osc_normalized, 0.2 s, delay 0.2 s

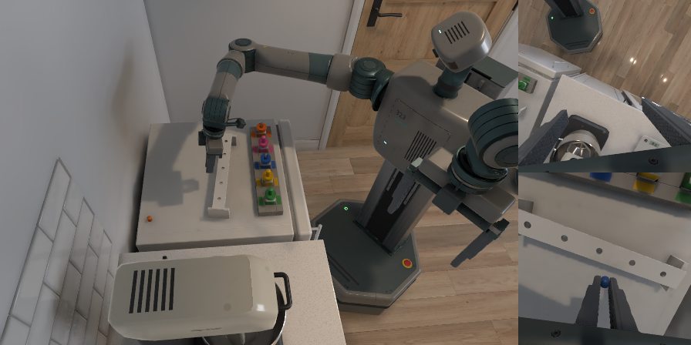R 601 -411 948, 13 -7 -99, 49 87 1, 14. L 538 234 1351, 0 0 -100, 0 100 0, 128. Base. Camera 993 278 1940, -41 -45 -79, -77 64 3

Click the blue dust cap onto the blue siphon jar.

[-0.256, 0.096, 0.041, -0.003, 0.014, -0.031, 0.89, 0.000, 0.000, 0.000, 0.000, 0.000, 0.000, -1.00, 0.000, 0.000, 0.000]
